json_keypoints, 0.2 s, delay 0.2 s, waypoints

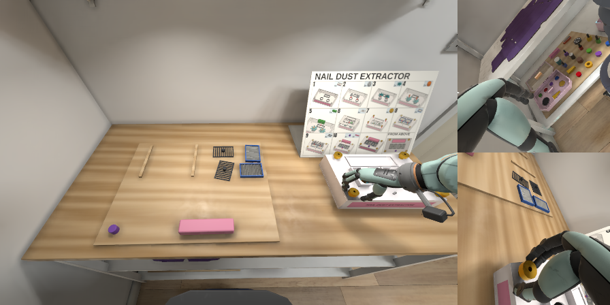R 406 -354 879, -1 0 -100, 73 69 0, 33, tips 13 16 105, 20 62 105, 5 62 105. L 70 331 469, 0 0 -100, -100 0 0, 81, tips 13 10 103, 18 -89 104, 3 -89 105. Base. Head 0 38. Camera 173 -1 1312, 66 0 -75, 0 -100 0
{"right": {"points": [407.3, -354.1, 998.9, 387.0, -372.1, 879.0, 425.6, -335.7, 878.8], "thumb": [13.1, 16.2, 104.8], "index": [19.9, 61.7, 105.4], "middle": [5.4, 61.8, 104.9]}, "left": {"points": [70.2, 330.7, 589.1, 19.5, 331.0, 469.3, 120.1, 331.0, 469.0], "thumb": [12.7, 10.3, 103.3], "index": [17.8, -89.0, 104.3], "middle": [3.4, -89.5, 105.3]}, "base": [0.0, 0.0, 0.000], "head": [0.000, 0.662]}

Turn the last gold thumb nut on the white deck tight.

{"right": {"points": [406.5, -351.9, 999.2, 404.5, -378.0, 879.2, 407.9, -325.2, 879.3], "thumb": [13.3, 16.0, 104.4], "index": [19.8, 61.7, 105.3], "middle": [5.4, 60.5, 104.8]}, "left": {"points": [70.2, 331.9, 588.8, 19.7, 331.8, 468.8, 120.3, 331.7, 468.7]}, "base": [0.1, -0.5, -0.001], "head": [-0.012, 0.660]}
